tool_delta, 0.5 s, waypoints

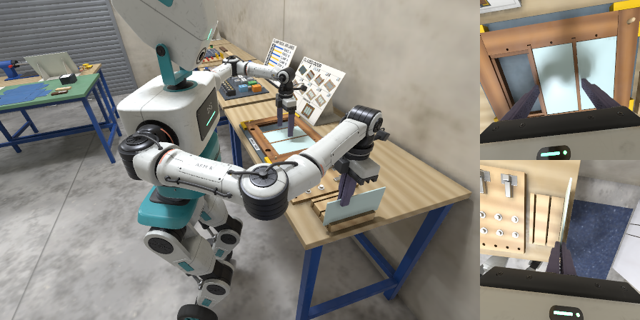R 265 526 502, 0 100 0, 27 0 -96, 3. L 181 582 1058, 1 100 -2, 28 -2 -96, 109. Base. Camera 629, -4 58 81, 100 7 0

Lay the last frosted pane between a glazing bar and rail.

R510430460518501500497 L500574452450500500500 B501500500
